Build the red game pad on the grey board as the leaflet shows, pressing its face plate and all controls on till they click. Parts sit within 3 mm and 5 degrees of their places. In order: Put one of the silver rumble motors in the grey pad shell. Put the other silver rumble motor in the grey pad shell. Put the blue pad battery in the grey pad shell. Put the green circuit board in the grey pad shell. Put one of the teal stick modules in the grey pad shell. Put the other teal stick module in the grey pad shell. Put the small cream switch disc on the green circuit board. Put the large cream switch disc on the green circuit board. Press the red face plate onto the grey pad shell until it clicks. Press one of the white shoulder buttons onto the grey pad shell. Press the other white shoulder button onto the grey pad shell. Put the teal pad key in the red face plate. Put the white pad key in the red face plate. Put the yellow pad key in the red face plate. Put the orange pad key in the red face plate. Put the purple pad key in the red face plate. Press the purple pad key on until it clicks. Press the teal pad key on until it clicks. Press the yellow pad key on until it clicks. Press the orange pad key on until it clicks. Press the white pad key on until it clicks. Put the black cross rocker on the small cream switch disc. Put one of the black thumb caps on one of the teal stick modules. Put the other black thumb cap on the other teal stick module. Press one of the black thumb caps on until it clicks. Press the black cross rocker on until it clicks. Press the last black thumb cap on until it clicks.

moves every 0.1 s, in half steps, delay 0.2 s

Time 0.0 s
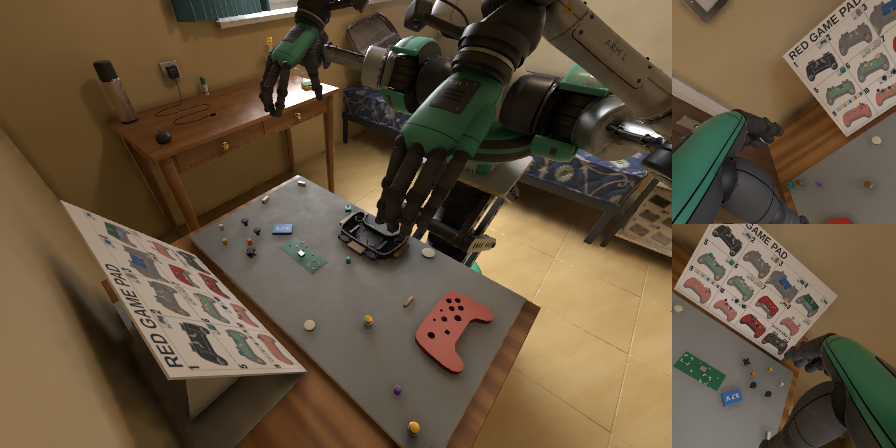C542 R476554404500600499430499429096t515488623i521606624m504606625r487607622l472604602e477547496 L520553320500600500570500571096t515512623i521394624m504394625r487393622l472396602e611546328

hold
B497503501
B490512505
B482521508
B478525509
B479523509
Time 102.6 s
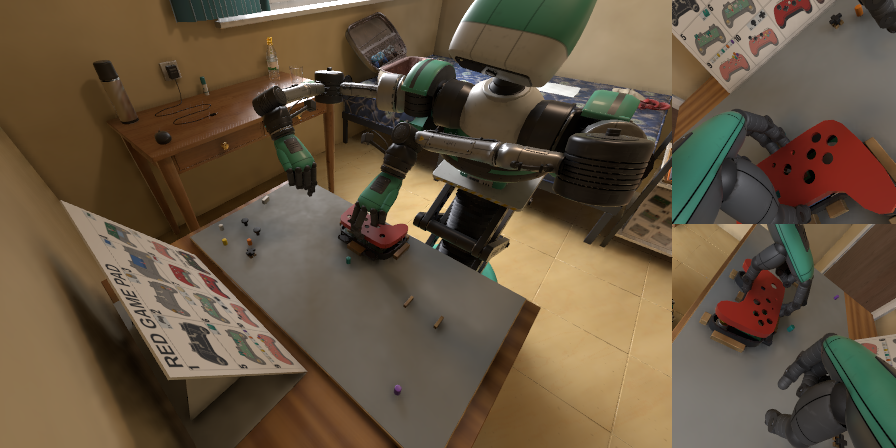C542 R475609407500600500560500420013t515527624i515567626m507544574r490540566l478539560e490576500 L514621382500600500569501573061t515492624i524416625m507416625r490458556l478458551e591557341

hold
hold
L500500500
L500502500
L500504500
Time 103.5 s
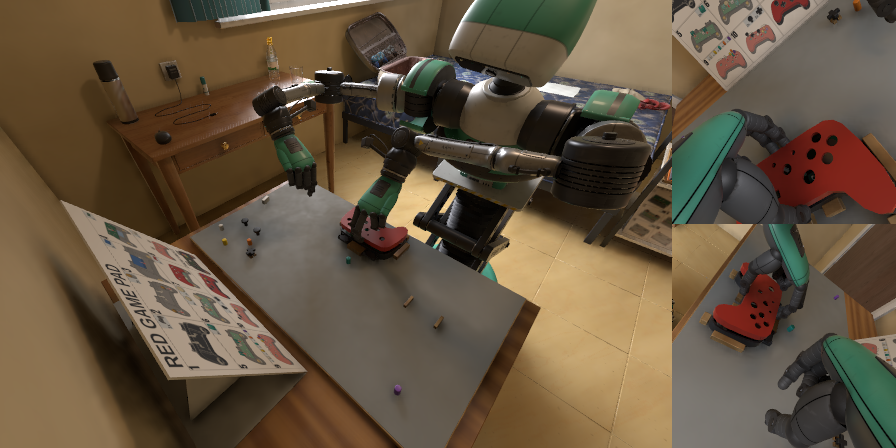C542 R475609407500600500560500420013t515527624i515567626m507544574r490540566l478539560e490576500 L514624382500600500569500573061t515492624i524416625m507416625r490458556l478458551e591558341

L500508502e497496504
hold
L502500500
hold
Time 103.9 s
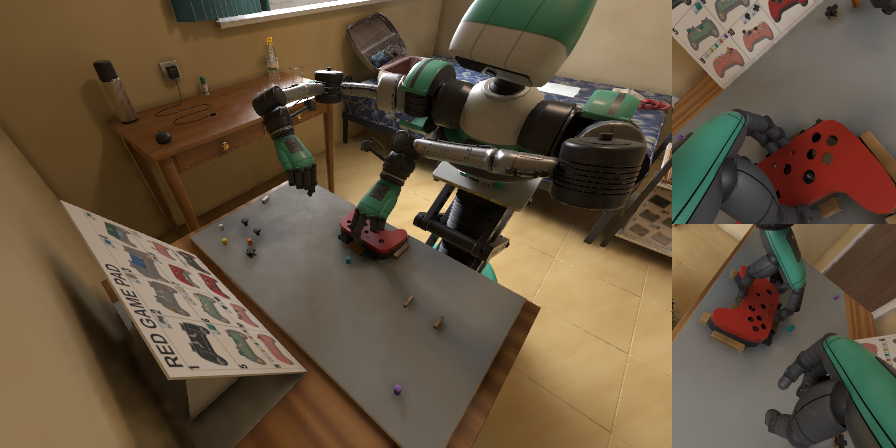C542 R475609407500600500560500420013t515527624i515567626m507544574r490540566l478539560e490576500 L514626382500600500569500573061t515492624i524416625m507416625r490458556l478458551e591559341

hold
Lt501476497i500512499m499511498r500499500l500500501
L500500500t502463492i499519498m499517496r500499501
L500504500t503456489i498523497m499521495r500499500
L500510500t504455488i498524497m499522495
L500514500
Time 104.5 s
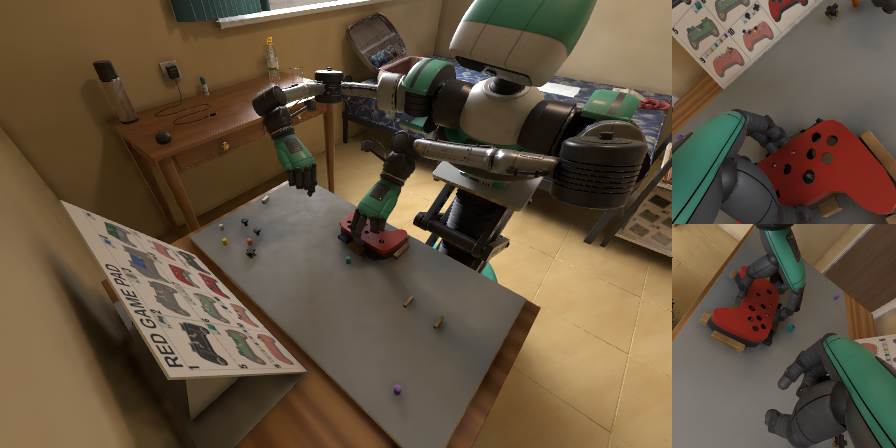C542 R475609407500600500560500420013t515527624i515567626m507544574r490540566l478539560e490576500 L514626382500600500569500573060t515491624i524416625m506416625r490457556l478458551e591558342

L502518500
L502522500
L500524500
hold
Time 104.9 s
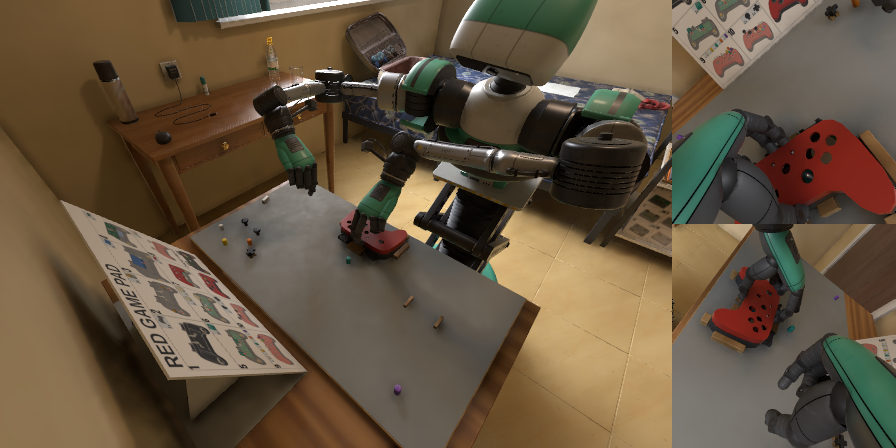C542 R475609407500600500560500420013t515527624i515567626m507544574r490540566l478539560e490576500 L514626382499600500569501573059t515490624i524416625m506416625r490457556l478458551e591559342

hold
L502514498
L502508498
L500502500
L502498500
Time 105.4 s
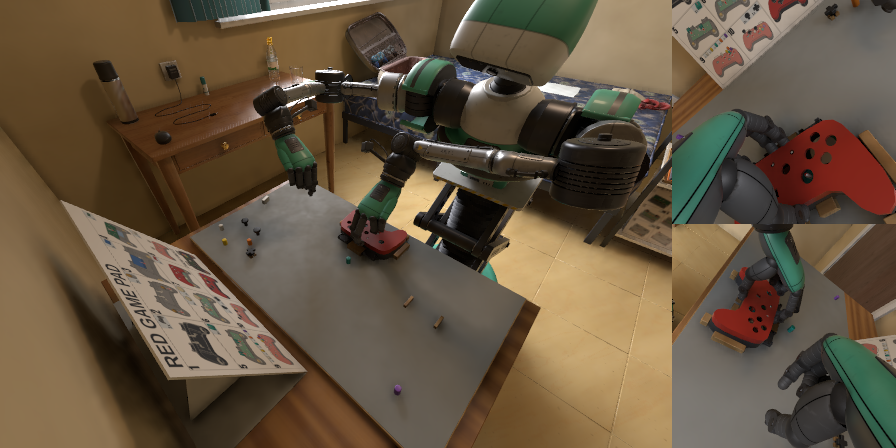C542 R475609407500600500560500420013t515527624i515567626m507544574r490540566l478539560e490576500 L514626383499600500569501573059t514490624i524416625m505416625r490457556l478458551e591559341

hold
hold
hold
hold
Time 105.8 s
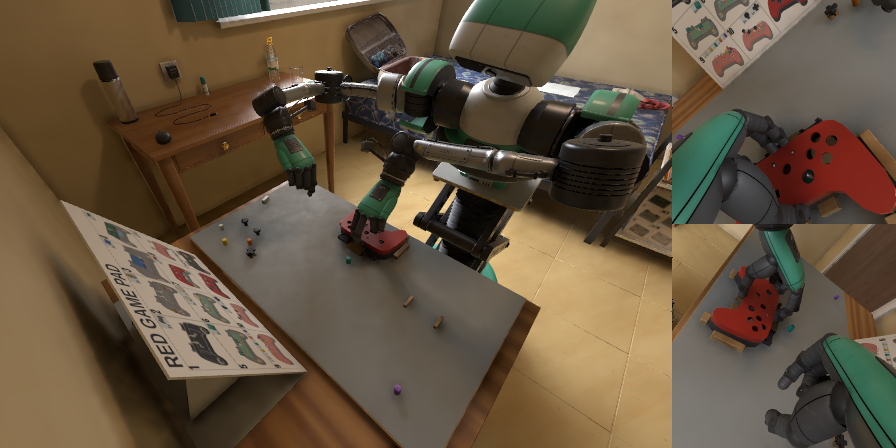C542 R475609407500600500560500420013t515527624i515567626m507544574r490540566l478539560e490576500 L514626382500600500569500573059t515490624i524416625m506416625r490457556l478458551e591559341

R496502503500504500500t500495500i500505500 L500500500t501476497i499512499m500512498
R489502507500510500500t500493500i500506500 Lt500501500i500501500m500501500
R483502510500514500500t500494500 Li500499500m500499500
R478504513500518500500 Lt500501500i500498500m500498500
R474506517500524500500 Lt500501500i500498500m500498500
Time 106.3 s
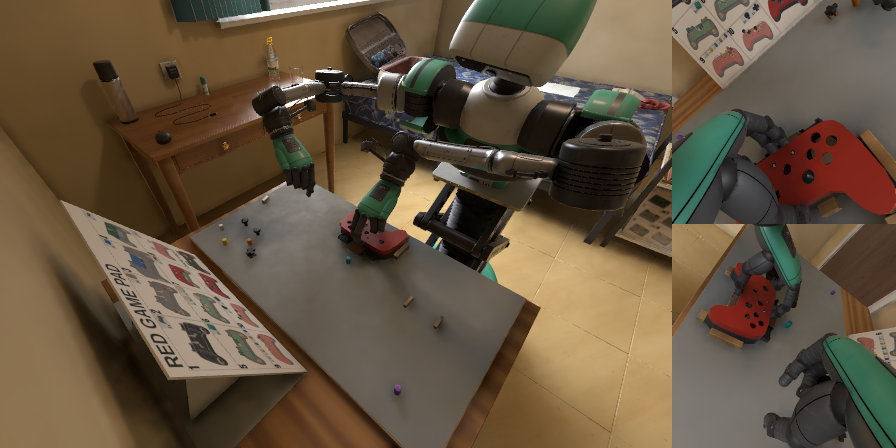C542 R473609408500600500556500417020t515522624i515571626m507544574r490540566l478539560e490576501 L514626382500600500569501573062t515492624i524415625m506415625r490457556l478458551e591559341

R469506520500528500500 Lt500502500i500497500m500497500
R463506523500532500500 Lt500509499i500492500m500492500r500502503l501502502
R456506525500536500500 L500498500t500508500i500491500m500491500r500503504l500501503
R456508525500538500500 L500490500t500505500i500495500m500495500r500503504l501502505
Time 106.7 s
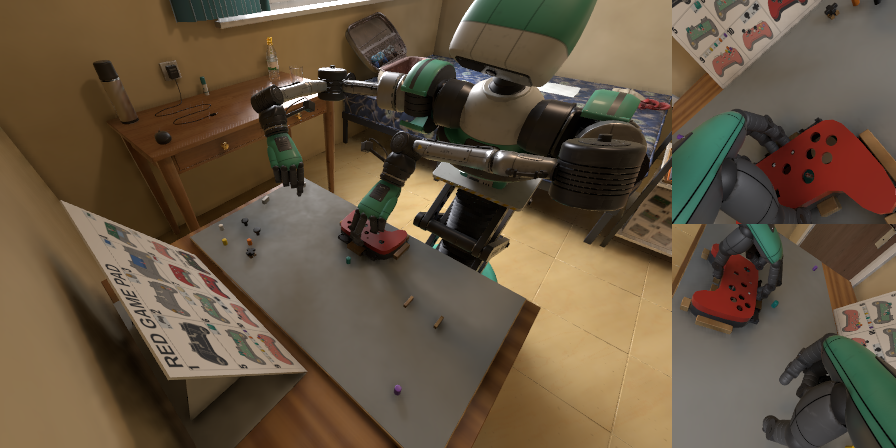C542 R468611411500600500542500409022t515521624i515573626m507544574r490540566l478539560e492576505 L514626382500600500569500573066t515494624i524413625m506413625r490457556l478458551e591559341

R456508525500538502500 L500480498i500500499m501500500r500501505
R458508525500538502500 L502470498500508500500t500498500i500502500m500502500r500500504l500500502
R461510523500538500500 L505464493500520500500m500501500r500499503l500500502
R463510523500538500500 L515464478500540500500r500500502l501501502e555484463
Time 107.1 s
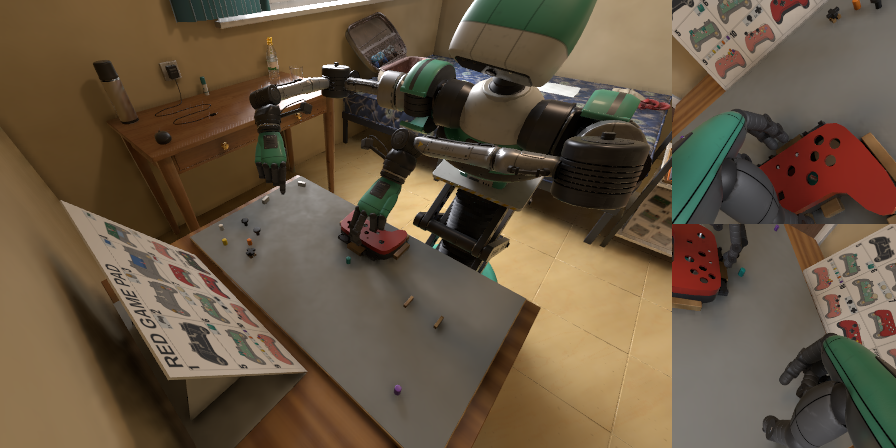C542 R457613417500600500512500401022t515521624i515573626m507544574r490540566l478539560e495575510 L514623382500600500569500572080t515501624i524406625m506406625r490460562l478461556e591558341

R463510521502538502500 L527468463500558500500r500500502l501501503e583486448
R465512520502538502500 L537472448502564500500r500500502
R467514518500538500500 L540476441502566500500
R471514518500536500500 L543480437502566500500
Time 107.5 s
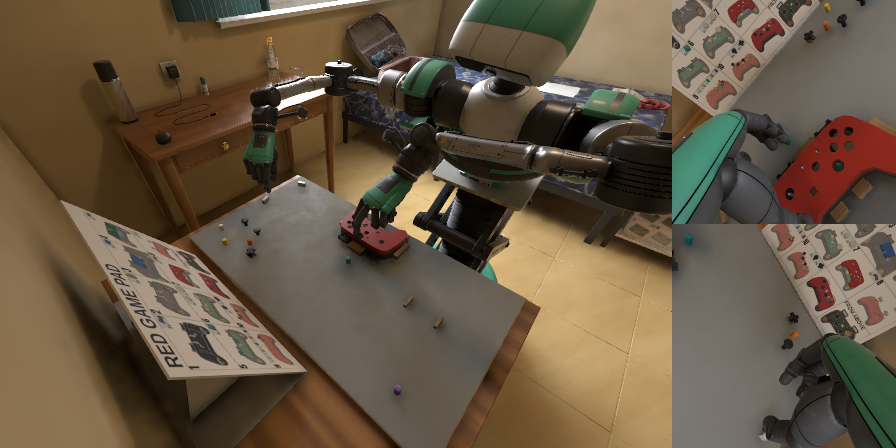C542 R448615422500600501482501402022t515521624i515573626m507544574r490540566l478539560e498574514 L518616377500600499589501545078t515500624i524407625m506406625r490460565l479461559e602555334

R476516515500534502500 L545482433500566498500
R485518510500530502500 L548484430500566500500
R491518507500524500500 L548486428502564500500
R496514503500514500500 L548488430502560500500e559526494
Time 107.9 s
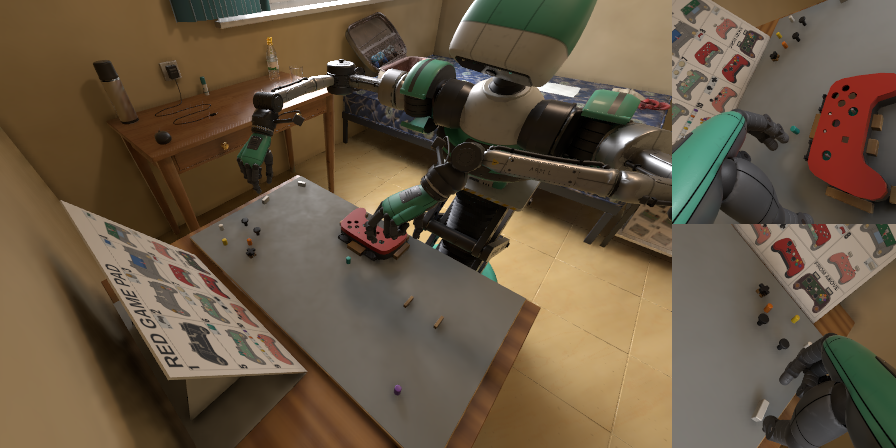C542 R442619425500600500457500410022t515521624i515573626m507544574r490540566l478539560e499574516 L528612363500600499600500497078t515500624i524407625m506406625r490460566l479461560e626560324

R500512500500506500500 L543490435500556500500
R500508500 L535494448500546498500
L525498463500534498500
L513500479
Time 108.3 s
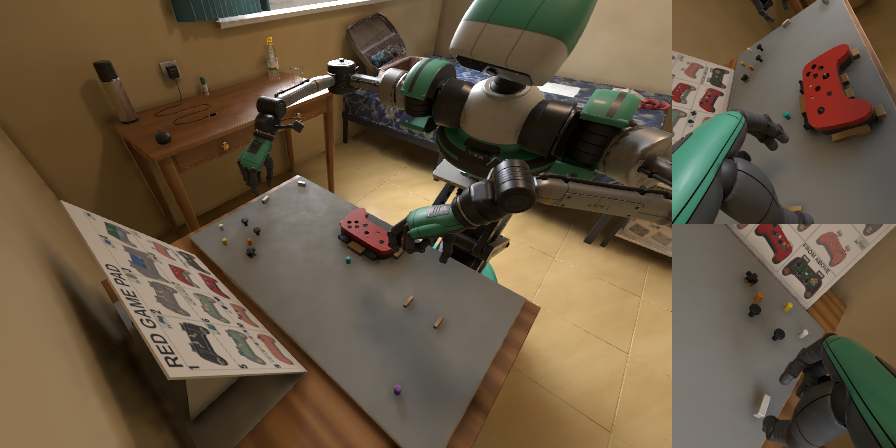C542 R442622426501600500448500414022t515521624i515573626m507544574r490540566l478539560e500574517 L538609348499600499589500455078t515500624i524407625m506406625r490460566l479461560e640566323

L505500493500506498500
hold
L500500502500500500500
hold
